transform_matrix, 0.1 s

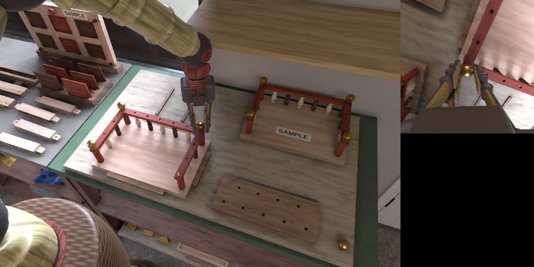R 490 -343 947, 0 0 -100, -17 99 0, 25. Camera -94 -439 1623, 62 11 -77, 11 -99 -5
matrix: -0.986 -0.167 -0.002 0.490 -0.167 0.986 0.002 -0.343 0.002 0.002 -1.000 0.947; gripper: 0.025

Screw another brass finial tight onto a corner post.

matrix: -0.989 -0.148 -0.002 0.490 -0.148 0.989 0.002 -0.344 0.001 0.002 -1.000 0.948; gripper: 0.042
